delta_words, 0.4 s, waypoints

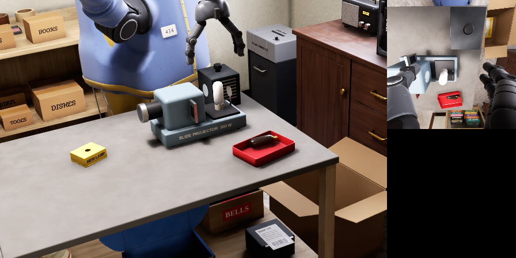R 20 613 1813, 1 100 -1, 94 0 34, 142, tips 0 -83 176, 15 82 178, -15 81 178. Camera 824, -3 43 90, 100 8 0

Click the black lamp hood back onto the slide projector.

R right 2 away 48 ccw 42 close 1t500500500i500499500m500500500
